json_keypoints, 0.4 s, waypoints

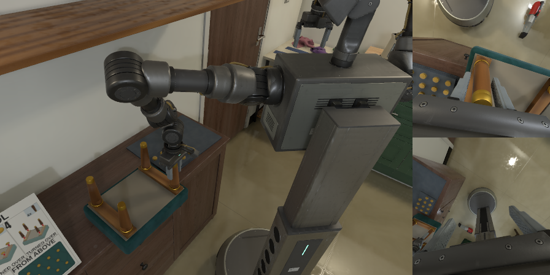R 381 -70 581, 0 0 -100, 0 -100 0, 110. L 86 502 175, 0 0 -100, -76 65 0, 43. Base. Camera -652 525 970, 76 -14 -64, -14 -99 6
{"right": {"points": [381.0, -69.7, 700.7, 381.0, -4.7, 580.7, 380.9, -134.7, 580.7]}, "left": {"points": [85.6, 502.9, 295.5, 61.8, 522.9, 175.4, 109.7, 481.7, 175.6]}, "base": [0.0, 0.0, 0.000]}

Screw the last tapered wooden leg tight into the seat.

{"right": {"points": [380.8, -69.9, 701.0, 380.8, -4.9, 581.0, 380.7, -134.9, 581.0]}, "left": {"points": [84.4, 502.6, 295.1, 53.4, 496.3, 175.1, 115.6, 507.7, 175.1]}, "base": [-0.1, 0.0, 0.000]}
